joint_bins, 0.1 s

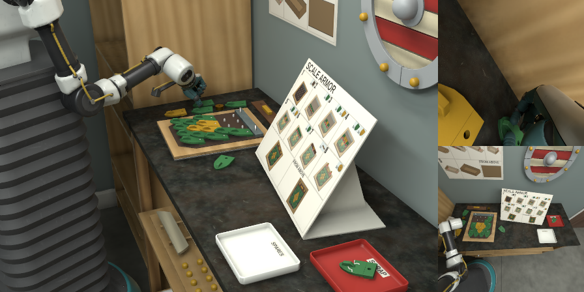R joints 9 3 94 28 -60 -75, 529 -195 7, 46 -20 -86, 48 87 6, 3, tips 18 34 106, 19 60 108, 6 44 74, -10 40 66, -21 39 60. Torso joints 456. Base. Camera -675 -1574 748, 61 66 -44, 72 -69 -4

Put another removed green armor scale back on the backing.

128 128 128 128 128 128 5 128 129 128 128 126 128 128 128 128 128 128 128 128 128 128 128 128 128 128
